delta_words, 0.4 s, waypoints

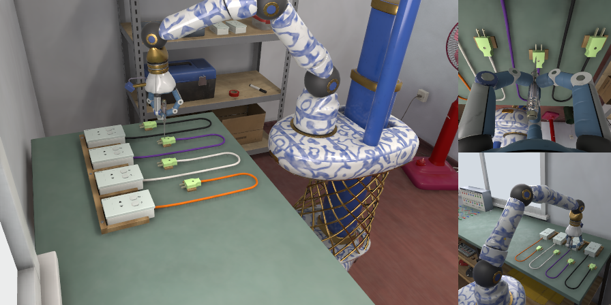R -174 583 1098, 7 100 -1, 13 0 99, 8, tips 0 -11 132, 8 6 131, -11 7 131. Base. Camera 686, 3 54 84, 100 -5 0

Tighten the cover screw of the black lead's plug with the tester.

R right 11 down 5 away 11 ccw 15 close 8t499509495i481495485m523487475 B500500500
